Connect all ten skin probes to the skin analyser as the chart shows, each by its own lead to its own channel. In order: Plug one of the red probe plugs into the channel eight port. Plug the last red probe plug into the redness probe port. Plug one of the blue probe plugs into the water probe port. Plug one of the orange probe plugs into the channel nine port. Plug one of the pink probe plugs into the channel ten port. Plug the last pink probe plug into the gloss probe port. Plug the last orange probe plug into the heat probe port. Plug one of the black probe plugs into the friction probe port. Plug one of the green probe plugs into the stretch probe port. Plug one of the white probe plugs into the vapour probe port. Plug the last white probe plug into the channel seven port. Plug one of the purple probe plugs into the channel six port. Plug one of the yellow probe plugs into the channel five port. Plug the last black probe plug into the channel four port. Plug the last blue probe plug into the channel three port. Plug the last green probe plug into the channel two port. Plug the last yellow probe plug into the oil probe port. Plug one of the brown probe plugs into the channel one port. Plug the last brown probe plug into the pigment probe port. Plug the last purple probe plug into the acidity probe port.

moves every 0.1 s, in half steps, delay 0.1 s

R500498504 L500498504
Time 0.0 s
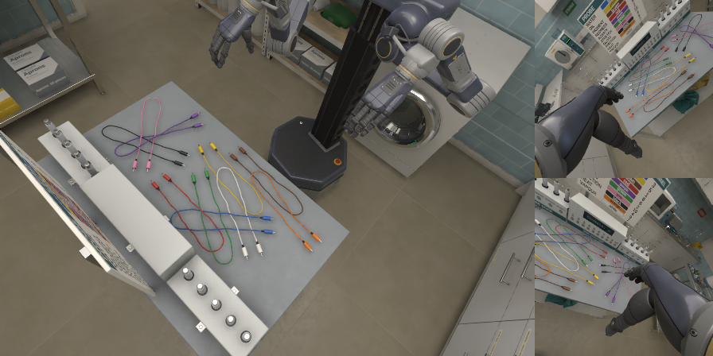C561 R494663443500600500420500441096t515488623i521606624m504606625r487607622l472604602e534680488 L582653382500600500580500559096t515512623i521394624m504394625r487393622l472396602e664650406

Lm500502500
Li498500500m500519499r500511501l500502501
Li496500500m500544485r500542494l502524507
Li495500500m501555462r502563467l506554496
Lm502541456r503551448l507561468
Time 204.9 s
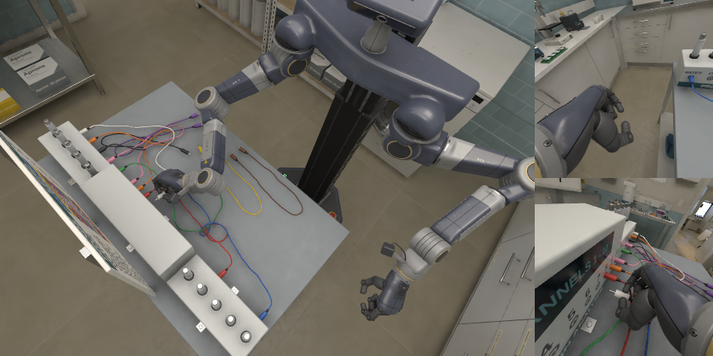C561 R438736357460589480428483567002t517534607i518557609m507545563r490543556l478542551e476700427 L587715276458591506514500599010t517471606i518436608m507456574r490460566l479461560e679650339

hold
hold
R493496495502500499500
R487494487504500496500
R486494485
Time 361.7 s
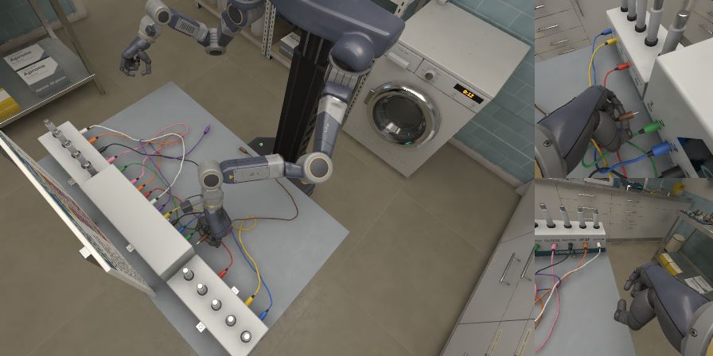C561 R405715466509591459402500479010t517529607i517565608m507544574r490541566l479539560e469722531 L475736321455588485428475565002t518466606i519443607m507455562r490457556l478458551e555690364

L486498485
L488498486
L492498488
L493496490
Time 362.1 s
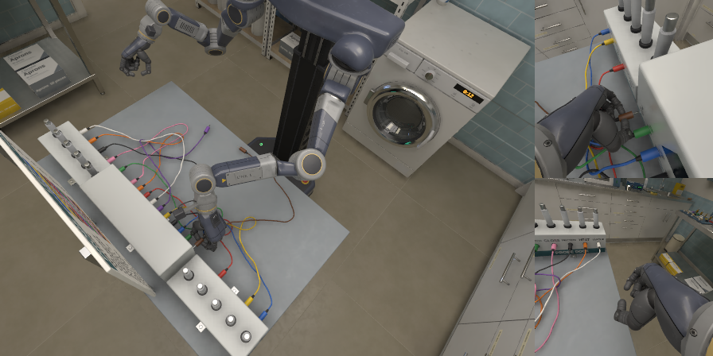C561 R404715466509591459402500479010t517529607i517565608m507544574r490541566l479539560e469721531 L473736319456589485426474563002t518466606i519443607m507455562r490457556l478458551e550688365

L494498492500496500500
L495498494
Lt501495498i501506497
Lt501494498i501507497
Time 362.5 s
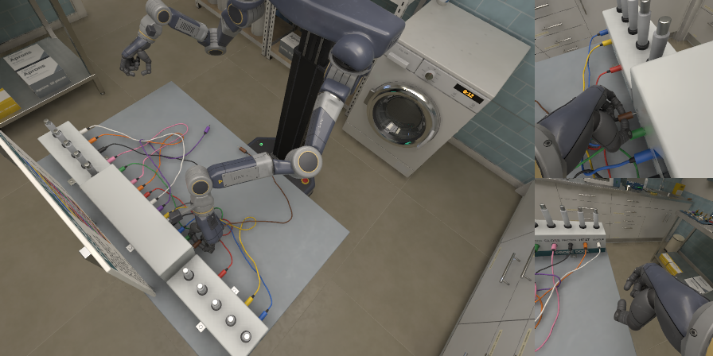C561 R405715467509591459402500479010t517529607i517565608m507544574r490541566l479539560e469722531 L471736317457589484425474561002t517466606i518442607m507455562r490457556l478458551e547687366

Lt501493497i501508496
Lt502491496i502509495
L499500498499498503500t502488494i502512493m500500501
L497500495499494503500t503481490i504517488
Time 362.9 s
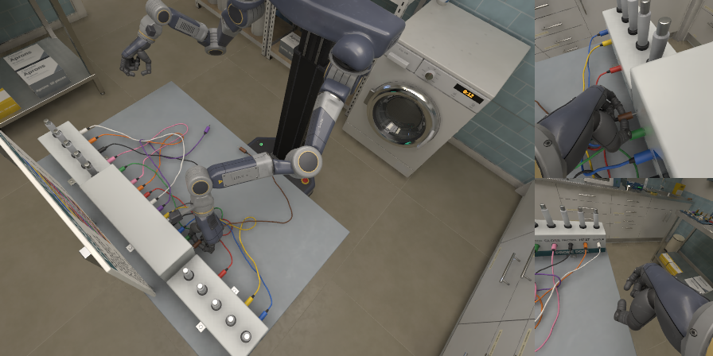C561 R405715467509591459402500479010t517529607i517565608m507544574r490541566l479539560e469721531 L471736317456588484425474561002t517466606i519443607m507455562r490457556l478458551e547687366

L495498494500490500500t503481489i503518487
L492496493500488500500t504480488i503520486
L494498492500486500500i504520487
L495498489500488500500
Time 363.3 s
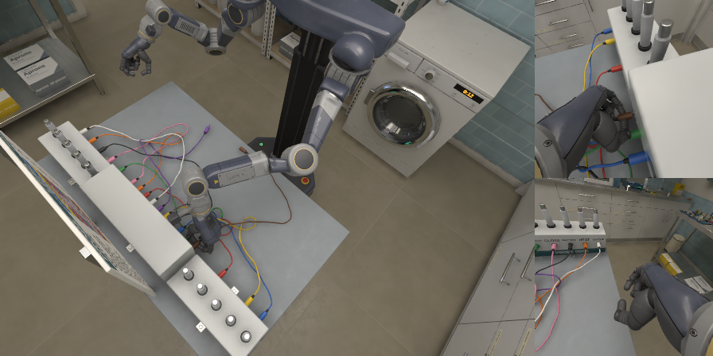C561 R404715467509591459402500479010t517529607i517565608m507544574r490541566l479539560e469721531 L470736316457588481421474555001t516465606i519443607m507455563r490457556l478458551e544686367

L494498488498490501500
L494498488498490501500
L493498486500492500500
L491498487500494500500
